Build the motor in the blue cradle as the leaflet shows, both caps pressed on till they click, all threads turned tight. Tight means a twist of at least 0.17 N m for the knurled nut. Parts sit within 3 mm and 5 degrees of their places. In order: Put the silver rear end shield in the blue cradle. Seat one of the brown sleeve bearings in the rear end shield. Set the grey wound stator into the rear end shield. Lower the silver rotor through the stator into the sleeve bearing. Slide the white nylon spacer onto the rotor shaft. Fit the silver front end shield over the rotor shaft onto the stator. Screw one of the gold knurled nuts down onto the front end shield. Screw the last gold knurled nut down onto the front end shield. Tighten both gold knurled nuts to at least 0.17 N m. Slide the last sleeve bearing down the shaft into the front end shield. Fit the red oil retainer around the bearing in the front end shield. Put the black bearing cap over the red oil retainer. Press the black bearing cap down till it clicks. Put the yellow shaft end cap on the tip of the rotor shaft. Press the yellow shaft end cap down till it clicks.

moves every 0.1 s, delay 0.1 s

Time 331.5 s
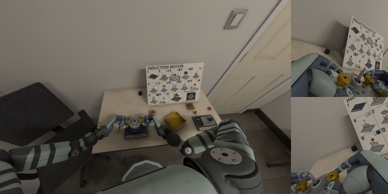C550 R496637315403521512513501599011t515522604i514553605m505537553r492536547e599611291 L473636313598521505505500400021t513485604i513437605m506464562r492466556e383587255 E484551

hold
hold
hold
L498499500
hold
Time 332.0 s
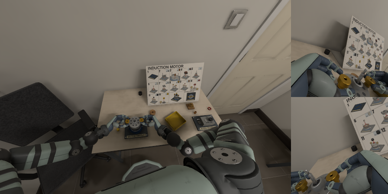C550 R496637315403521512513501599011t515522604i514553605m505537553r492536547e599611291 L473635314598521505505500400021t513485604i513437605m506464562r492466556e383586256 E484551

L498500499
hold
L500500499
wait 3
L501500499
hold
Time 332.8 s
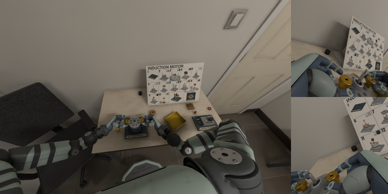C550 R496637315403521512513501599011t515522604i514553605m505537553r492536547e599611291 L473636314598521505505500400021t513485604i513437605m506464562r492466556e383586255 E484551

hold
L500499500
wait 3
Lt500497500i500503500
Lt500495500i500504500
Rt501526490
Lt500496500i500504500
Lt500496500i500504500
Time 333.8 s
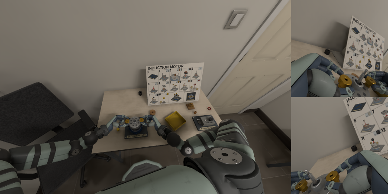C550 R496637315403521512513501599011t514522604i514553605m505537553r492536547e599611291 L473636315598521505505500400016t513480604i513441605m506464562r492466556e384586256 E484551

Lt500501500i500504500
Li500504500
Li500504500
Lt500499500i499500500
Lt501484496i502513496m500500499r500500499
Lt503470489i505526488m500500497r500500497
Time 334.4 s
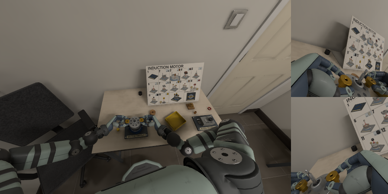C550 R496637315403521512513501599011t514522604i514553605m505537553r492536547e599611291 L473635315598521505505500400012t513479604i513446605m506464562r492466555e383586256 E484551

Lt504463483i507533481
Li507533481m500500497
Lt504464483i507533481m500500497r500500498
Lr500500498
Lm500500497r500500498
hold
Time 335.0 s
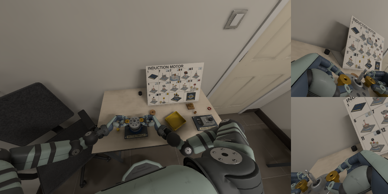C550 R496637315403521512513501599011t514522604i514553605m505537553r492536547e599611291 L473636314598521505505500400009t513477604i513447605m506463557r492466551e383586256 E484551

L499500500500502500500m500500497r500500498
L498500500500506500500
L498500500500507500500
Lm500499499r500499498
hold
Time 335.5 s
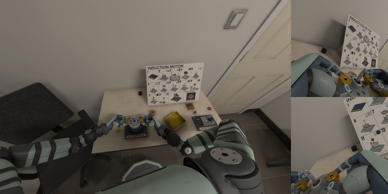C550 R495637315403521512513501599011t514522604i514553605m505537553r492536547e599611291 L473636314598521498498500400009t513477604i513447605m506463554r492466549e384585257 E484551

L498499499500501500500
hold
Lt504464482m500500499r500499499
L498499500500502500500
L497499501500507500500
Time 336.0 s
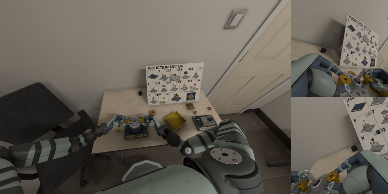C550 R495637315403521512513501599011t514522604i514553605m505537553r492536547e599611291 L473636314598521497497500400009t513477604i513447605m506462553r492465547e384585257 E484551

L497499501500508500500
hold
hold
L497499500500505500500
L497499501500508500500
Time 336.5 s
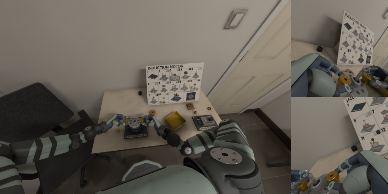C550 R495637315403521512513501599011t514522604i514553605m505537553r492536547e599611291 L473636315597521488488500401010t514477604i513447605m506463552r492464547e385584259 E484551

L497499500500507499500
hold
hold
L496499500500505500500
L497499501500509500500
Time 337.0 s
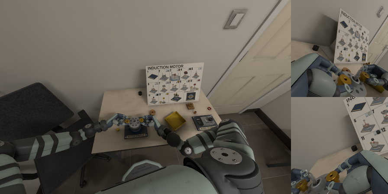C550 R495637315403521512513501599011t514522604i514553605m505537553r492536547e599611291 L473636315596521481480500402010t514477604i513447604m506463552r492464547e386583260 E484551

L497499501500507500500
hold
hold
hold
L499500499500505500500
L500500500500509500500
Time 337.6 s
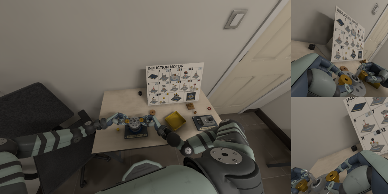C550 R495637315403521512513501599011t514522604i514553605m505537553r492536547e599611291 L473636315595521475474500403010t514477605i513447605m506463552r492464547e387583262 E484551

L501500500500508500500
hold
hold
R499499499t500520493i502483494 Lt502471488i505525488r500499500
R499498500t500507498i500494498 Lt500489497i501509497r500499500
